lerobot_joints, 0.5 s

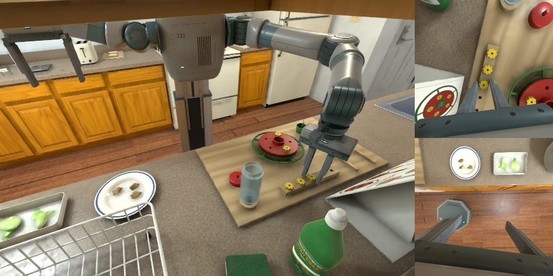R joints 19 105 5 125 -64 101 -145, 353 -489 316, 0 0 -100, 0 -100 0, 128. L joints 86 35 -95 77 88 -82 -16, 710 260 42, 0 0 -100, -85 -53 0, 33. Torso joints 780. Base. Camera 1059 -147 519, -79 16 -59, 22 98 -3
{"right_j1.pos": 18.9, "right_j2.pos": 104.5, "right_j3.pos": 5.1, "right_j4.pos": 124.6, "right_j5.pos": -64.4, "right_j6.pos": 101.3, "right_j7.pos": -144.6, "right_grip.pos": 100, "left_j1.pos": 85.5, "left_j2.pos": 35.4, "left_j3.pos": -94.5, "left_j4.pos": 77.3, "left_j5.pos": 87.9, "left_j6.pos": -82.1, "left_j7.pos": -15.8, "left_grip.pos": 26, "t1.pos": 779.8, "forward.pos": 0.0, "left.pos": 0.0, "turn_left.pos": 0.0}

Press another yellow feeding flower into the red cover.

{"right_j1.pos": 19.0, "right_j2.pos": 104.5, "right_j3.pos": 5.0, "right_j4.pos": 124.6, "right_j5.pos": -64.4, "right_j6.pos": 101.3, "right_j7.pos": -144.6, "right_grip.pos": 100, "left_j1.pos": 86.0, "left_j2.pos": 35.7, "left_j3.pos": -94.3, "left_j4.pos": 77.6, "left_j5.pos": 88.2, "left_j6.pos": -82.7, "left_j7.pos": -15.8, "left_grip.pos": 0, "t1.pos": 779.8, "forward.pos": 0.0, "left.pos": 0.1, "turn_left.pos": 0.0}
